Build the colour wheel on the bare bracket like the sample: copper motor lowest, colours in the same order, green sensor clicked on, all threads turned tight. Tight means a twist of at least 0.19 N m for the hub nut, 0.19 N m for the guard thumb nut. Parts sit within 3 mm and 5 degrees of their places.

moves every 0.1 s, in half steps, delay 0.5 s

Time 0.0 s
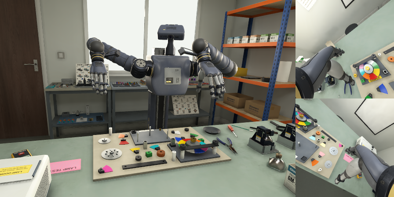C513 R446542469500600500533500406096t515488623i521606624m504606625r487607622l472604602e410488566 L563537446500600500467500594096t515512623i521394624m504394625r487393622l472396602e614516518

hold
R500496500 L500496500
R500486500e500488500 L500488500e500488500
R501474502e500472500 L500474500e500474500
R501464502e500460500 L501462502e500462500
R501454502e500458500 L501454502e500456500
R500444500e500458500 L500446500e497450500
R500450500e500458500 L500450500e497454500
R500458500e500458500 L498458501e500458500
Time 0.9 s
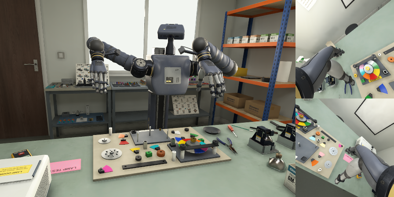C513 R446539469500600500533500406096t515488623i521606624m504606625r487607622l472604602e410485566 L563534446500600500467500594096t515512623i521394624m504394625r487393622l472396602e613513518

R500460500e500458500 L500460500e500460500
R500458500e500458500 L501458502e500458500
R500458500e500458500 L501458502e500458500
R500460500e500458500 L500460500e500458500
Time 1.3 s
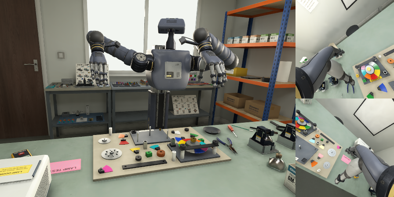C513 R446528469500600500533500406096t515488623i521606624m504606625r487607622l472604602e410476566 L563523446500600500467500594096t515512623i521394624m504394625r487393622l472396602e613503518

R500460500e500458500 L500460500e500460500
R500458500e500458500 L500458500e500460500
R501458502e500458500 L500458500e500458500
R501456502e500458500 L501458502e500456500
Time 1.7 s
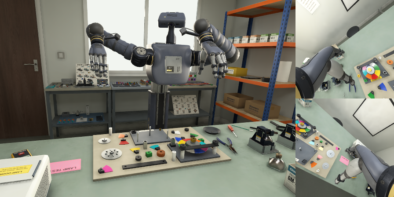C513 R446519469500600500533500406096t515488623i521606624m504606625r487607622l472604602e410467566 L563514446500600500467500594096t515512623i521394624m504394625r487393622l472396602e613494518

R500458500e500458500 L501458502e500458500
R500464500e500460500 L500462500e500462500
R500474500e499462498 L500474500e503468500
R500486500e498476501 L500486500
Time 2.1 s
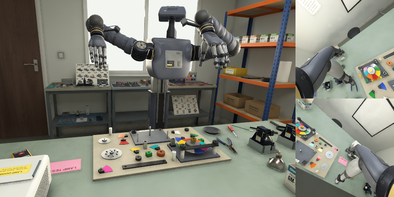C513 R446510469500600500533500406096t515488623i521606624m504606625r487607622l472604602e410458566 L563505446500600500467500594096t515512623i521394624m504394625r487393622l472396602e613485518

hold
hold
hold
hold
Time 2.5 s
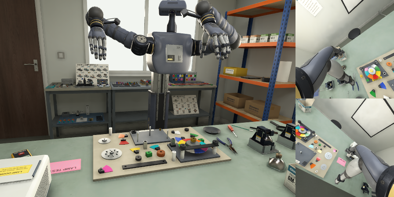C513 R446502469500600500533500406096t515488623i521606624m504606625r487607622l472604602e410449566 L563497446500600500467500594096t515512623i521394624m504394625r487393622l472396602e613476518

hold
B500500498
B500500493
B500500486
B500500478
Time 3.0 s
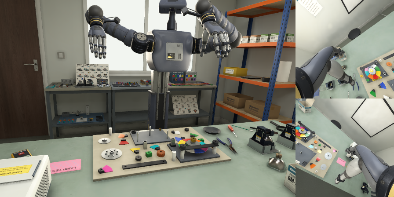C513 R446502469500600500533500406096t515488623i521606624m504606625r487607622l472604602e410448566 L563496446500600500467500594096t515512623i521394624m504394625r487393622l472396602e614476518

B500500470
R497498502 B500500463
L497500500 B500500457
B500500451
L498500501 B500500445
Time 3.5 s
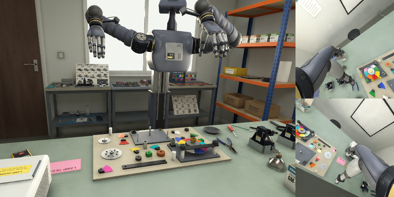C513 R443502471500600500530500405096t515488623i521606624m504606625r487607622l472604602e408448570 L559496445500600500470500595096t515512623i521394624m504394625r487393622l472396602e611476515

R500500503 B500500439
B500500434
L498498501 B500500430
B500500427
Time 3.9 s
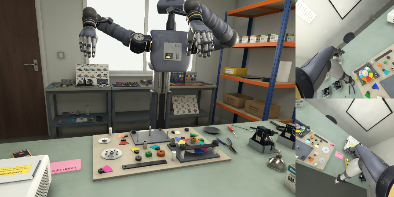C513 R429502483500600500519500402096t515488623i521606624m504606625r487607622l472604602e406448586 L541496443500600500481500598096t515512623i521394624m504394625r487393622l472396602e599476506

L500498503 B500500423
B500500420
B500500418
B500500417
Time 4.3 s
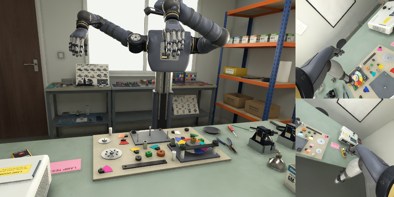C513 R409502504500600500500500400096t515488623i521606624m504606625r487607622l472604602e407448611 L512497444500600500500500600096t515512623i521394624m504394625r487393622l472396602e580476494

B500500416
B500500416
B500500417
B500500418
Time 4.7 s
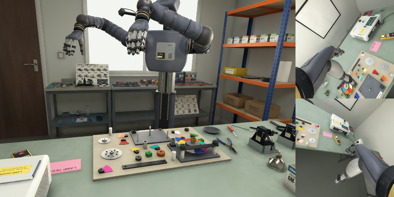C513 R393502531500600500480500402096t515488623i521606624m504606625r487607622l472604602e412448633 L481496451500600500520500598096t515512623i521394624m504394625r487393622l472396602e562476487

B500500420
B500500423
B500500427
B500500431
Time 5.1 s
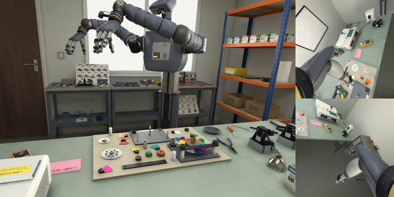C513 R380502573500600500453500412096t515488623i521606624m504606625r487607622l472604602e430448669 L443496471500600500547500588096t515512623i521394624m504394625r487393622l472396602e526476483

B500500436
B500500441
B500500446
L500500497 B500500452
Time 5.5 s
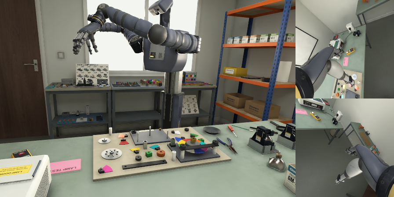C513 R379502605500600500435500424096t515488623i521606624m504606625r487607622l472604602e444448686 L418496493500600500565500576096t515512623i521394624m504394625r487393622l472396602e506476486

B500500459
R500500497 B500500466
L502500496 B500500473
B500500480
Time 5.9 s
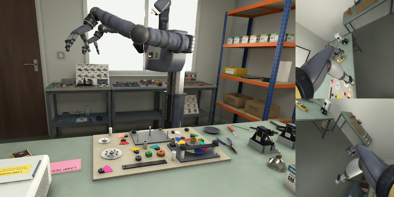C513 R385502638500600500420500440096t515488623i521606624m504606625r487607622l472604602e468448704 L399496520500600500580500560096t515512623i521394624m504394625r487393622l472396602e481476495

R500498497 B500500487
R499498496 L500500497
B506500499
B516500500
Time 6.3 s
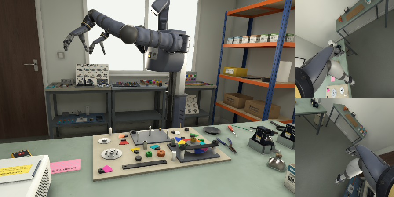C513 R390502654500600500414500449096t515488623i521606624m504606625r487607622l472604602e478448709 L391496535500600500586500551096t515512623i521394624m504394625r487393622l472396602e473476500

B528500500
B540500501
L491506494 B550500501
B557500501
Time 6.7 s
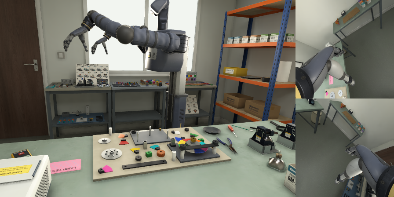C513 R393502659500600500412500452096t515488623i521606624m504606625r487607622l472604602e482448711 L389496540500600500588500548096t515512623i521394624m504394625r487393622l472396602e468476502

B562500501
R500500500 B564500500
B564500500
B561500500
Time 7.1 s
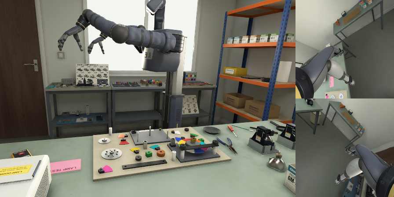C513 R381501653500600500412500452096t515488623i521606624m504606625r487607622l472604602e468448703 L378496534500600500588500548096t515512623i521394624m504394625r487393622l472396602e454476494

B557500500
B549500500
B540500501
B529500501
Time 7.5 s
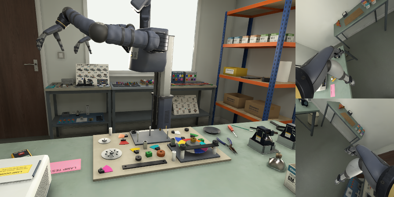C513 R360502641500600500412500452096t515488623i521606624m504606625r487607622l472604602e450448693 L356496522500600500588500548096t515512623i521394624m504394625r487393622l472396602e436476484

B517500500
B505500501
B499500505
B499500511
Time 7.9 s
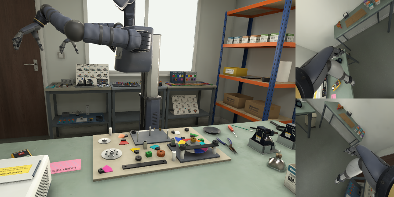C513 R335502628500600500412500452096t515488623i521606624m504606625r487607622l472604602e424448679 L332497509500600500588500548096t515512623i521394624m504394625r487393622l472396602e411476470

B500500518
B500500526
R495502494 L495504494 B500500533
R499500496 B500500538
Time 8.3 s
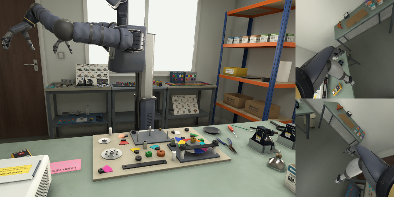C513 R330502625500600500412500452096t515488623i521606624m504606625r487607622l472604602e420448677 L327497505500600500588500548096t515512623i521394624m504394625r487393622l472396602e408476468

L504498499 B500500544
L504498499 B500500550
R502498499 B500500555
R499500496 B500500560
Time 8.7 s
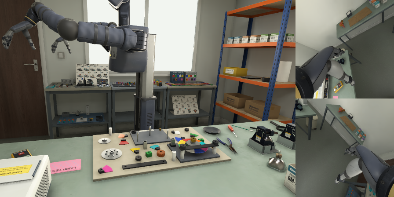C513 R328502618500600500415500448096t515488623i521606624m504606625r487607622l472604602e415448675 L331496499500600500585500552096t515512623i521394624m504394625r487393622l472396602e412476465

L500500497 B500500565
B500500569
B500500572
B500500576
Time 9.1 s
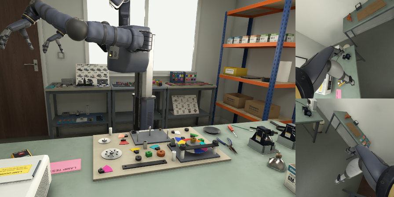C513 R321502596500600500424500435096t515488623i521606624m504606625r487607622l472604602e396448663 L342496478500600500576500565096t515512623i521394624m504394625r487393622l472396602e430476456

R502498499 L502500499 B500500579
B500500581
B500500582
B500500584
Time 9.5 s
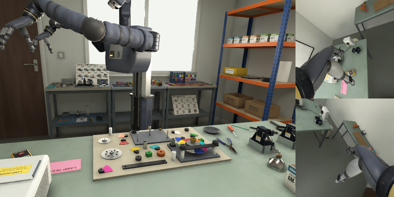C513 R317502569500600500436500423096t515488623i521606624m504606625r487607622l472604602e381448651 L358496457500600500564500577096t515512623i521394624m504394625r487393622l472396602e446476452

B500500585
B500500585
B500500584
B500500583
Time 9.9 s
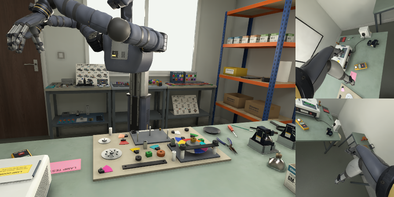C513 R320502533500600500456500410096t515488623i521606624m504606625r487607622l472604602e362448627 L386496434500600500544500590096t515512623i521394624m504394625r487393622l472396602e473476449

B500500581
B500500579
B500500576
B500500573
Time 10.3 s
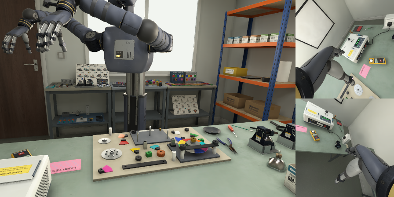C513 R332502496500600500480500402096t515488623i521606624m504606625r487607622l472604602e349448598 L421496417500600500520500598096t515512623i521394624m504394625r487393622l472396602e501476454

B500500569
B500500565
R498500501 B500500561
B500500556
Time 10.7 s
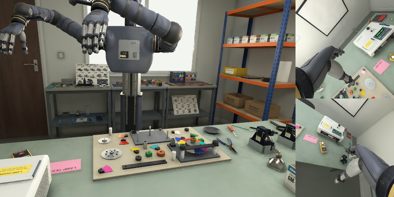C513 R352502464500600500505500400096t515488623i521606624m504606625r487607622l472604602e344448567 L458496409500600500495500600096t515512623i521394624m504394625r487393622l472396602e527476465

L498498501 B500500550
B500500544
B500500538
R498500501 L498500501 B500500532
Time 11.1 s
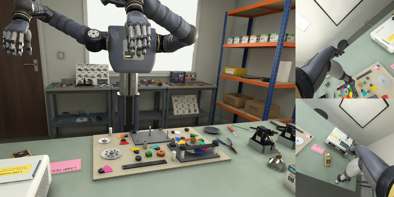C513 R379502439500600500528500404096t515488623i521606624m504606625r487607622l472604602e347448535 L494496411500600500472500596096t515512623i521394624m504394625r487393622l472396602e550476483

B500500525
B500500519
R497500502 L497500500 B500500512
B500500506
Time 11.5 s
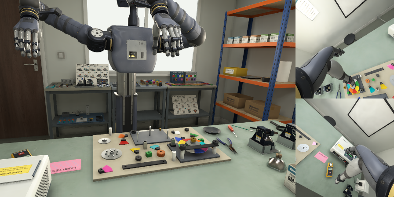C513 R397502427500600500542500409096t515488623i521606624m504606625r487607622l472604602e352448518 L516496416500600500458500591096t515512623i521394624m504394625r487393622l472396602e560476494

hold
hold
hold
hold
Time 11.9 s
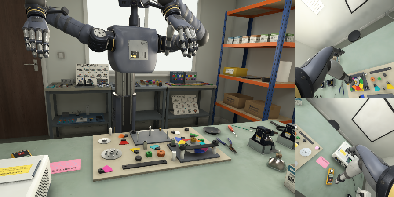C513 R406502423500600500548500412096t515488623i521606624m504606625r487607622l472604602e354448512 L526496420500600500452500588096t515512623i521394624m504394625r487393622l472396602e563476499

Li501500500m501500500r500516501l500505502
Li502500500r500544493l502529507
Lm502500500r502563465l506558492
Li502500500r503550448l507560464
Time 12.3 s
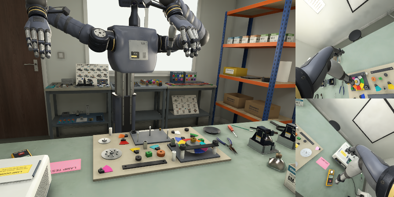C513 R408502422500600500549500413096t515488623i521606624m504606625r487607622l472604602e355448511 L527496420500600500451500587096t515512623i521394624m504394625r487393622l472396602e564476500

Lr502522456l505535455
Lr501504479l501509465
Ll500500488
Lr500500498l501500498
Ri499500500m500496500 Lr500500496l501500497
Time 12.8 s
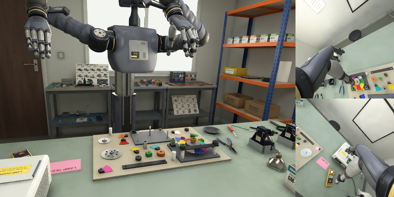C513 R407502422500600500549500413096t515488623i521606624m504606625r487607622l472604602e355448511 L527496420500600500451500587096t515512623i523394624m505394625r488449603l475440605e564476500

Ri497500500m500476497r500484501l500495502 Lr500500498l501500498
Ri496500500m501449480r500456492l502471507 Lr500500498l500500498
Ri495500500m502444456r502437465l506442492 Lr500500498l500500499
Rm502464456r503451448l507440464
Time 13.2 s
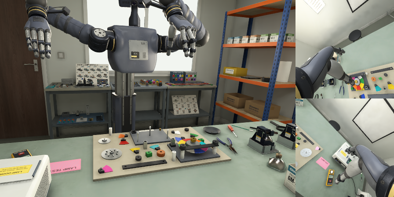C513 R408502422500600500549500413096t515488623i521606624m504606625r487607622l472604602e355448511 L527496420500600500451500587096t515512623i524395624m506394625r490460570l478462563e564476500

Rm501486472r503476456l505465455 Lr500500499
Rm501497491r501496478l501492466
Rm500499495l500501488
Rr500501496l501500494
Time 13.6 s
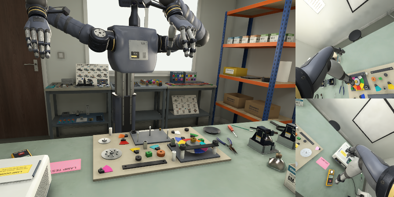C513 R407502422500600500549500413084t515488623i518605624m505568616r487577620l473587608e355448511 L527496420500600500451500587096t515512623i524395624m506394625r490460568l479462561e564476500

hold
Rr500500498l500500498
R504502499501498502500m500500499r500500499l500500499
R512510499502492503500
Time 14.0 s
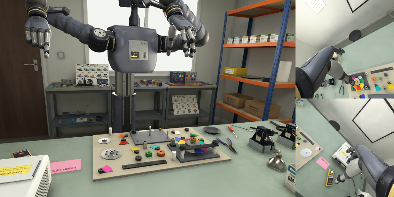C513 R407502422500600500549500413072t515488623i515605624m506544578r490540570l478539564e355448511 L527496420500600500451500587096t515512623i524395624m506394625r490460566l479461560e564476500

R522518499502486506500
R530526497503480508500
R540534497504474509500
R549540499506468508500e498538440
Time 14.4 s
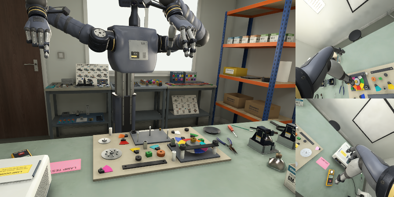C513 R407502422500600500549500413072t515488623i515605624m506544575r490540567l479539560e355448511 L527496420500600500451500587096t515512623i524395624m506394625r490460566l479461560e564476500

R554546502506464508500e498550434
R558552504504460509500
R562556506504458509500
R567558510505456506500
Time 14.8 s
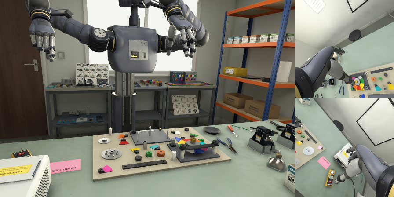C513 R412506422496600502557504418072t515488623i515605624m506544574r490540566l479539560e355450506 L527496420500600500451500587096t515512623i524395624m506394625r490460566l479461560e564476500

R567558513504456505500
R565560517502456503500
R563560521502458499500
R559558523502460496500e527600460 Le499500498
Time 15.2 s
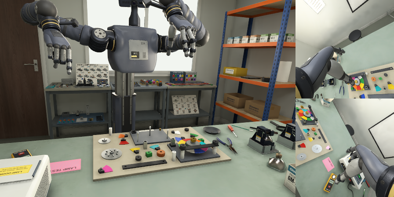C513 R423515422488599504576511436072t515488623i515605624m506544574r490540566l479539560e355459492 L527496420500600500451500587096t515512623i524395624m506394625r490460566l479461560e564476500

R555556524501462494500e530608470
R549556526500468493500e534616485
R543552525500472493500e535610497
R537550527501476492500e535602507
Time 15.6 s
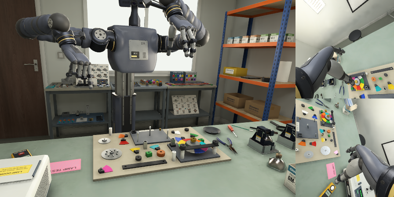C513 R437528425483598502592517465072t515488623i515605624m506544574r490540566l479539560e358478477 L527496420500600500451500587096t515512623i524395624m506394625r490460566l479461560e564476500

R530546527501480492500e535598517
R525544527501484492500e535592524
R519540523501486492500e534580529
R514536522502490493500e531570532
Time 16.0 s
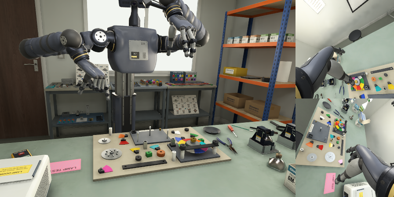C513 R450542431488599498599512495072t515488623i515605624m506544574r490540566l479539560e367507470 L527496420500600500451500587096t515512623i524395624m506394625r490460566l479461560e564476500

R510532520504492495500e528560531
R509528518504494495500e524548529
R506522515502496496500e518536524
R503516510500498497500e511526519
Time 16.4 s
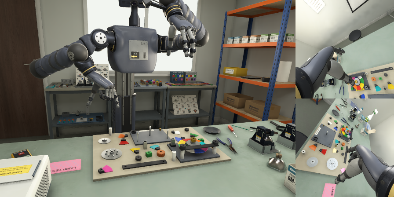C513 R457553436494600498599506510072t515488623i515605624m506544574r490540566l479539560e374527475 L527496420500600500451500587096t515512623i524395624m506394625r490460566l479461560e564476500

R500510507e508516511
hold
R501500502
hold
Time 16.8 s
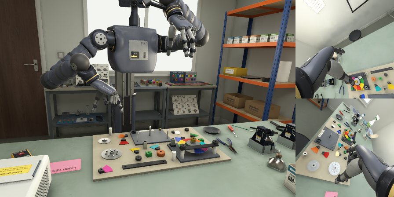C513 R459559440499600499599501515072t515488623i515605624m506544574r490540566l479539560e379536480 L527496420500600500451500587096t515512623i524395624m506394625r490460566l479461560e564476500

hold
hold
hold
hold
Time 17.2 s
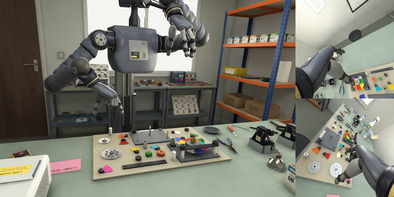C513 R459561441500600500599500516072t515488623i515605624m506544574r490540566l479539560e381540483 L527496420500600500451500587096t515512623i524395624m506394625r490460566l479461560e564476500

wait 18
R479500488t500506502i500488502 L498522504500504500500t500494501i500510501m500507500
R457498475t500512501i500483498 L495550506500508500500t500488501i500515501m500512500
R430500460i500484497 L494578509500516500500i500514500m500512500
R410500450t500511499i500488488 L492598513500524500500t500487500i500511500m500512500
R403500447t500509495i501488484 L491614514500530500500t500487500i500512500m500512500e536568525
R409500451t500511489i501489487 L491618514500534500500t500486500i500511500m500512500e533566528
R427500459501500502500t500512483i501490493 L489620516500538500500t500494500i500505500m500511500e527570530
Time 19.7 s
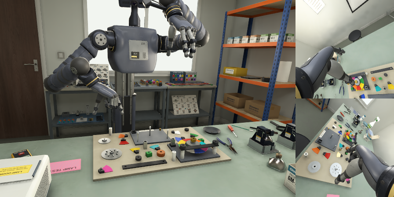C513 R456561440500600500599500516066t515490624i515599625m506544574r490540566l479539560e378538484 L526500421500600500453500588095t515509624i524400625m506397625r490460566l479461560e565479501

R451500471t501510486i501490499 L489620516501540502500t500496500i500503500m500505500e524568532
R476498485t501511492i501495500 L492620516501542502500t500497500m500504500e521566535
Rt501511497i500495500 L492620516498544501500t500496500i500502500e517560532
Rt500505499i500497500 L489620516498542501500t500488499i499506499m500507499r500500499l500499499
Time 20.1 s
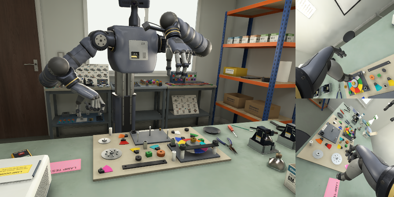C513 R440561430500600500599500516044t515504623i515581614m506544574r490540566l479539560e373533485 L525518423500600500467500595067t515495624i524414625m506411625r490460566l479461560e570490504

L489618516500540500500t500498500i500501500m500501500r500499500
Rt500499500i500499500 L489618516500538500500
Rt501503500 L491618514498536501500
L491612514498530501500l500501501e484540512
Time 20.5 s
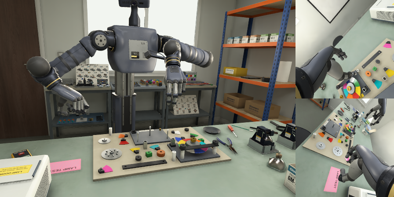C513 R428561424500600500599500516022t517519607i517569608m506544574r490540566l479539560e371530484 L522548426500600501501499600050t515487624i524421625m506421625r490460566l479461560e576508512

R500500500t500501500i500499500 L492600513500524500500t500501500i500499500r500501500e480532507
Rt500504499i501494498m500500499r500500499l500500499 L493576510500516500500e481524501
Rt500502500i500499500m500500501r499500500l500500499 L495554506500510500500
Rt501505499i501496498m500500499r500500499 L498526504
